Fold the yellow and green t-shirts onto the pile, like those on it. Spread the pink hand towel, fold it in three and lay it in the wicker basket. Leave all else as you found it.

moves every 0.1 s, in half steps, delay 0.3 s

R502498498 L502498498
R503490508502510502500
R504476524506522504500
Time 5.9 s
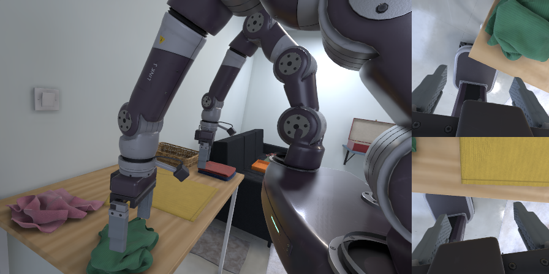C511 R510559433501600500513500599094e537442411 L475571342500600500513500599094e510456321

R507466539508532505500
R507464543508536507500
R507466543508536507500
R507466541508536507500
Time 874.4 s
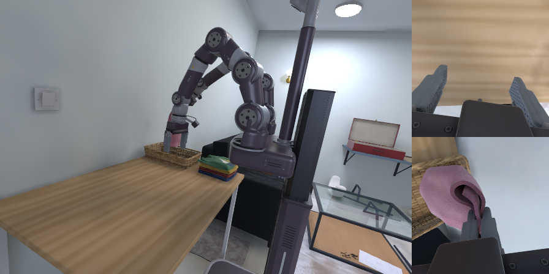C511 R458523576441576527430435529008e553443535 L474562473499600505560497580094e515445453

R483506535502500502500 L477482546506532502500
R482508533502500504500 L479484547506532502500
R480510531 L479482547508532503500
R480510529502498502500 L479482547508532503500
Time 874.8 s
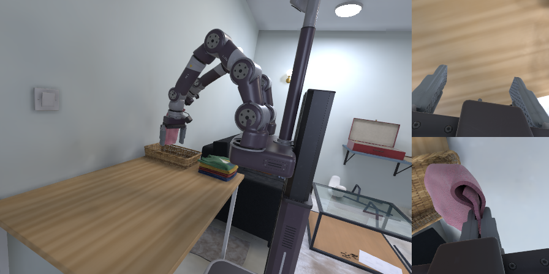C511 R452523584440575528431434528008e547448540 L468557484499600510579495561094e513446456

R480510527504498502500 L481482547508532505500
R480510527504500504500 L484484549508532505500
R486516521 L488486553510532507500
R493522516 L490486553510532507500
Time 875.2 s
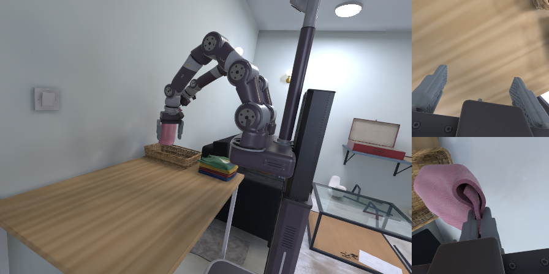C511 R447525589439573530432432527008e543452543 L462553493500599515591494540094e511448458

R495524512 L492486556512530507500
R493524512500498502500 L492486556512530507500
R493526510 L492486556511530509500
R495526510502498504500 L492486556511532509500
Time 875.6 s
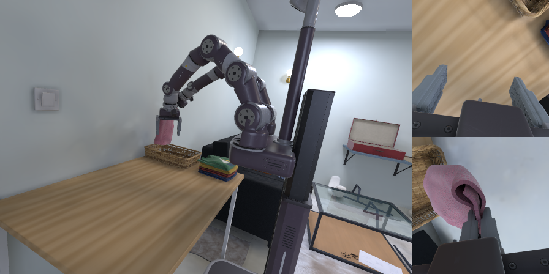C511 R443529592438572531433431527008e539456545 L459550504500598521598496517094e510450462

R501528508 L492486556512532507500
R504530506500500502500 L492486556512530507500
R506532506 L492484556512530507500
R508534507 L494484554512530507500
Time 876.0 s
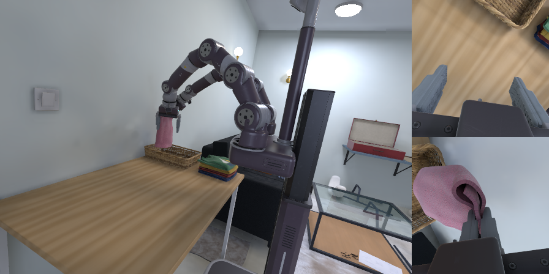C511 R440534593437571531434430526008e536460547 L456547515501596529600501494094e508453465

R510534507 L494486554512532507500
R510532507 L494488552512530507500
R509520509 L498492534508518505500
hold
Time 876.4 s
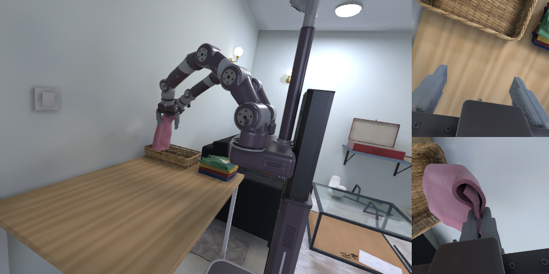C511 R440541594438571532434430527008e534464548 L454544526504593536596507472094e506457469

L506500500
hold
hold
hold
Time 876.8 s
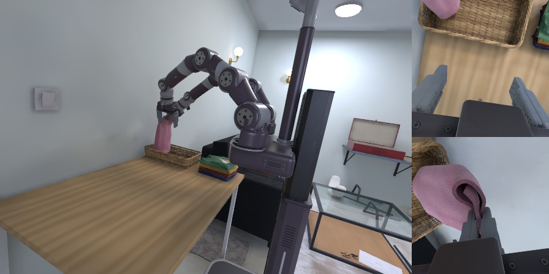C511 R439543594438571532434430526008e533465548 L453543530505592538593509465094e505459470

R511504509 L504502502
R513506509 L506504502
hold
hold
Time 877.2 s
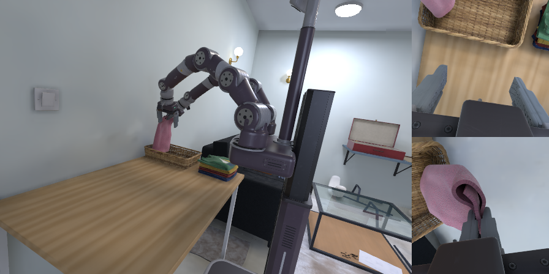C511 R439543594438571532434430526008e533465548 L453543530505592539593509465094e505459470

hold
hold
hold
hold
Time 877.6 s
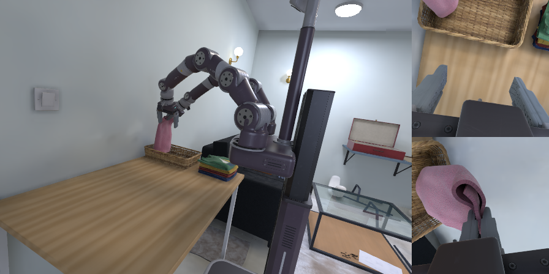C511 R440543594438571532434430526008e533465548 L453543530505592539593509465094e505459470

hold
hold
hold
hold
